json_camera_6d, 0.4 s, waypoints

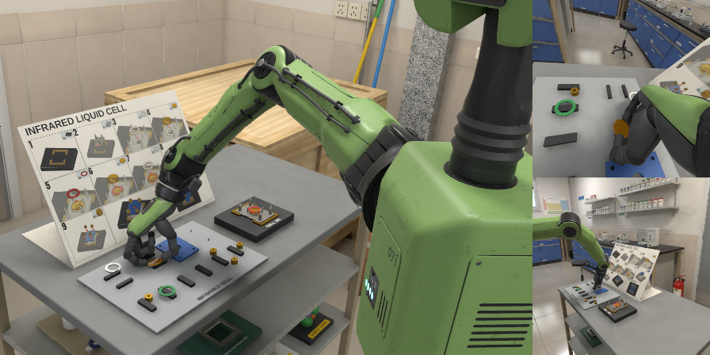R -229 180 1113, 16 96 21, -93 21 -29, 15, tips 17 25 107, 17 67 108, 6 43 69, -10 40 61. Base. Camera 658, 7 -90 -42
{"arm": {"position": [-0.229, 0.180, 1.113], "rotation": [0.322, 0.153, -0.934, -0.934, 0.214, -0.286], "gripper": 0.015, "thumb": [0.017, 0.025, 0.107], "index": [0.017, 0.067, 0.108], "middle": [0.006, 0.043, 0.069], "ring": [-0.010, 0.040, 0.061]}, "base": [0.000, 0.000, 0.000]}

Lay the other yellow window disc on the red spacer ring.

{"arm": {"position": [-0.228, 0.164, 1.105], "rotation": [0.332, 0.088, -0.939, -0.928, 0.211, -0.308], "gripper": 0.012, "thumb": [0.017, 0.027, 0.106], "index": [0.018, 0.064, 0.107], "middle": [0.006, 0.044, 0.066], "ring": [-0.010, 0.041, 0.059]}, "base": [0.000, 0.000, 0.000]}
